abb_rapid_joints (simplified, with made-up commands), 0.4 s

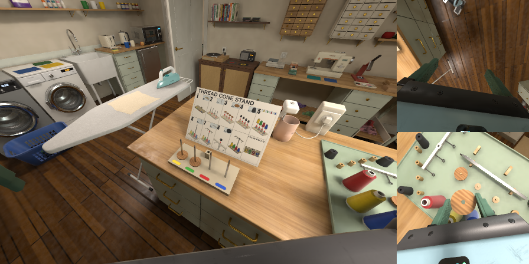R joints 112 118 -101 118 -125 80 81, 235 -691 151, 11 -49 -86, -97 -23 1, 56. L joints 133 89 -86 132 -68 111 -107, 280 396 311, 0 0 -100, -43 90 0, 110. Torso joints 478. Base. Camera 147 -8 565, 74 -7 -67, -10 -100 0
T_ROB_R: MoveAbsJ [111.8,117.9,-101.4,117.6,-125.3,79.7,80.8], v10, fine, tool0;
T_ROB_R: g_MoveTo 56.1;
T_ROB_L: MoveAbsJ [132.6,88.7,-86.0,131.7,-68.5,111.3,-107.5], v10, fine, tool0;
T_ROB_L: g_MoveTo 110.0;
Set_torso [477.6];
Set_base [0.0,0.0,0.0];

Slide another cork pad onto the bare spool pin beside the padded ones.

T_ROB_R: MoveAbsJ [112.1,108.8,-101.4,126.5,-125.3,86.0,90.7], v300, fine, tool0;
T_ROB_R: g_MoveTo 46.1;
T_ROB_L: MoveAbsJ [133.0,88.8,-85.6,131.6,-68.1,111.6,-107.4], v10, fine, tool0;
Set_torso [475.7];
